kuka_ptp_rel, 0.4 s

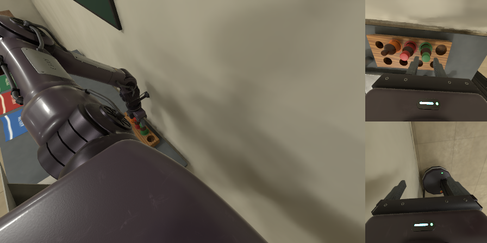R joints 41 131 -85 134 -44 -1 5, 155 -466 252, 0 0 -100, -100 0 0, 110. L joints 25 102 -73 99 -42 4 91, 250 560 149, 0 0 -100, 1 -100 0, 38. Torso joints 901. Base. Head 48 54. Camera 101 54 803, 40 44 -81, 74 -67 0

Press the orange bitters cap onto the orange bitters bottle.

R: PTP_REL {A1 0.00, A2 0.03, A3 -0.06, A4 -0.03, A5 0.05, A6 0.02, A7 -0.06}
L: PTP_REL {A1 0.08, A2 0.49, A3 0.08, A4 0.44, A5 -0.12, A6 0.12, A7 0.09}
